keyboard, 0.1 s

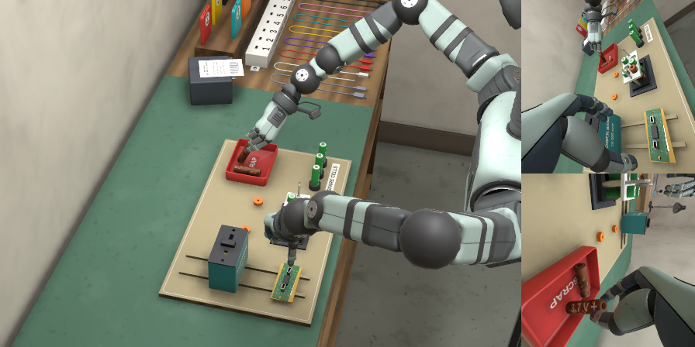R 3 1309 1577, -62 77 16, -24 0 -97, 6, tips 13 27 104, 13 52 105, 6 38 53, -8 36 47. L 70 1238 1178, 0 100 0, 37 0 -93, 60, tips 12 -3 105, 20 -75 105, 5 -76 105, -9 -34 55. Base. Camera 2236, 1 66 75, 100 -2 0

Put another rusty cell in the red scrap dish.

R> d5 f5 s1 k1 l2 x6
